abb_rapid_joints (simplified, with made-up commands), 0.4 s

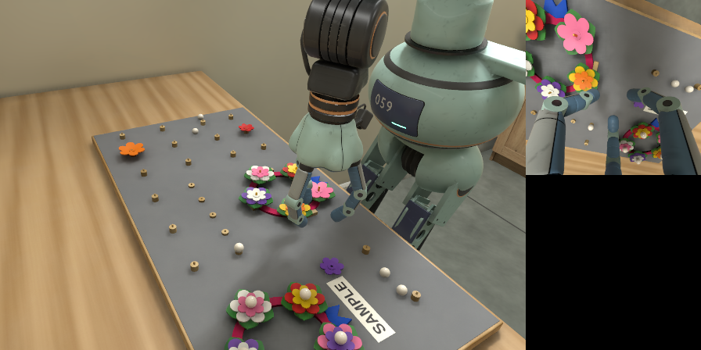R joints -25 41 102 -6 30 -48, 444 216 76, 1 0 -100, 22 98 0, 46, tips 0 -31 147, 27 15 147, -27 15 146. Torso joints 291. Base. Camera 752 558 437, -44 -70 -56, -86 50 5
MoveAbsJ [-24.8,40.9,102.1,-5.8,30.5,-47.9], v10, fine, tool0;
g_MoveTo 45.8;
Set_thumb [0.0,-31.2,146.7];
Set_index [27.0,15.3,146.6];
Set_middle [-26.6,15.1,146.4];
Set_torso [291.2];
Set_base [0.0,0.0,0.0];

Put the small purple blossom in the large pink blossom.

MoveAbsJ [-30.0,45.4,94.2,-6.4,34.0,-29.4], v150, fine, tool0;
g_MoveTo 46.2;
Set_index [27.1,15.3,146.6];
Set_middle [-26.7,15.1,146.3];
Set_base [0.1,0.0,0.0];
